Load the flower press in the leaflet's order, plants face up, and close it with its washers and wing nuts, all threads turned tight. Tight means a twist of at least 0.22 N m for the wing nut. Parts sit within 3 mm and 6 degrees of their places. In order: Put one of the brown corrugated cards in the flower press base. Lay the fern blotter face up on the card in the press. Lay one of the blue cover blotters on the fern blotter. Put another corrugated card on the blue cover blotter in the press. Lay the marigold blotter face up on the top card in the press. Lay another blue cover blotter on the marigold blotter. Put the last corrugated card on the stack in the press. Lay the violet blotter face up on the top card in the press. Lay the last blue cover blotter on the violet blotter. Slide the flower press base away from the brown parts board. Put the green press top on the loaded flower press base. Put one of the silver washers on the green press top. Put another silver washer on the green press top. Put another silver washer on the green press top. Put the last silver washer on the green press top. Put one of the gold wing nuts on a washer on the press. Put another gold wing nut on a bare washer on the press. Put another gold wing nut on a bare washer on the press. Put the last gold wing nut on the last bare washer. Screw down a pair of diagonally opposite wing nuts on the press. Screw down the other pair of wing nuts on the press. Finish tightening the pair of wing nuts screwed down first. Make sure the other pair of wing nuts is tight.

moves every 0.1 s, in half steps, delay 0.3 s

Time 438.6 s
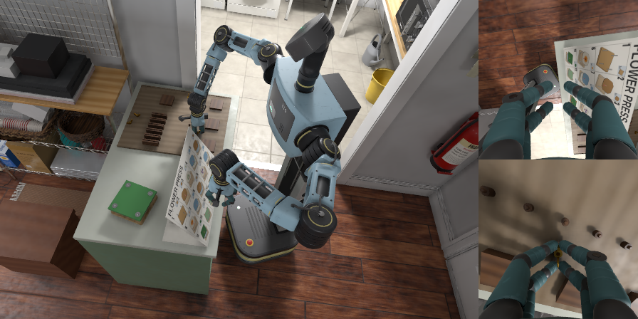C555 R473826514500600500473500596000t519493632i519508632m481506632r481492631e504719561 L506750380501600500403501522015t518515631i519484631m481485631r481516631e566689333

R445414488500548500500t500509496i500486493m500489494r500511494
R409416478500576500500t500510495i500484492m500487493r500513493
R380424472500598500500t500511495i500482491m500485492r500515493
R368444467499610498500
R369464469500610500500
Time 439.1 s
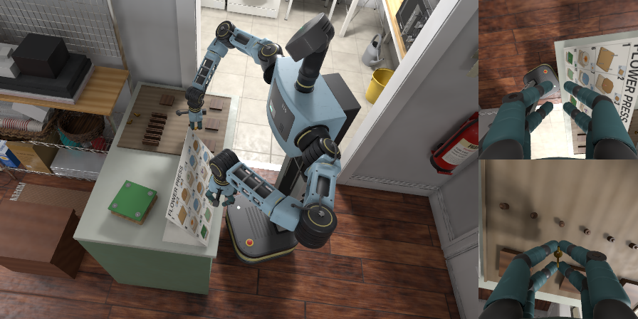C555 R470815513500600500483500599000t519494631i519508631m481506631r481492631e506715563 L506750380501600500403501522015t518515631i519484631m481485631r481516631e566689333

R394480473500592500500e447508436
R424488479499568503500
R455492487499540503500
R478496494
Rt499509496i500485493m500488494r500512494
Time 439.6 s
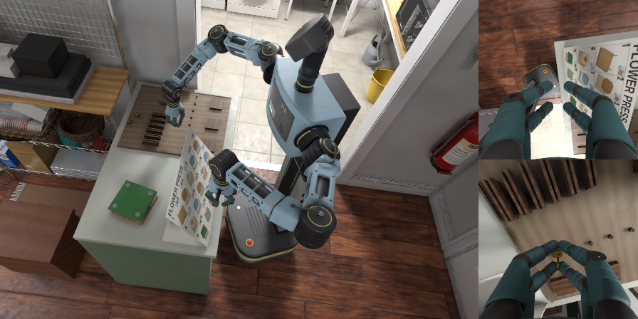C555 R445805507501600500549500587000t519494631i519508631m481506631r481493631e496716553 L505750380501600500403501522015t518515631i519484631m481485631r481516631e566689333

Rt499508497i500487494m500490495r500510495
hold
hold
Rt500508496 B500501501
B503508511
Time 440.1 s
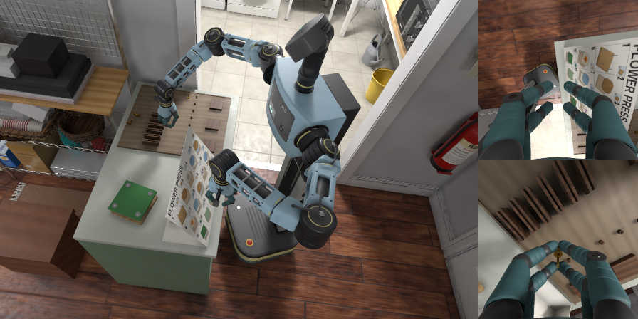C555 R439805506500600500563500577000t518493631i519508631m481506631r481492631e493716550 L506750380501600500403501522015t518515631i519484631m481485631r481516631e566689333

B506521528
B509534544
B511541553
B511541553
B509533544
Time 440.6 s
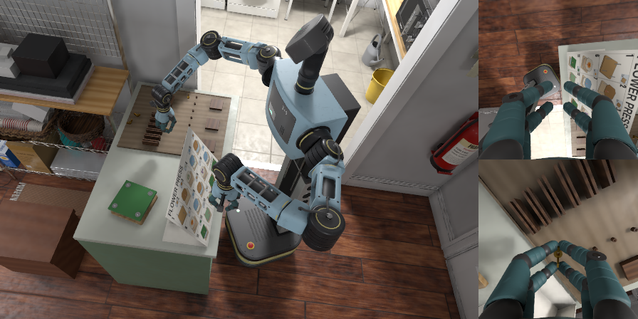C555 R438805498500600499560501580000t519493631i519508631m481506631r481492631e490716542 L509749375501600499402501519015t518515631i519484631m481485631r481516631e571689328

B505520527
B504509513
B509510517
B517519534
B523528549
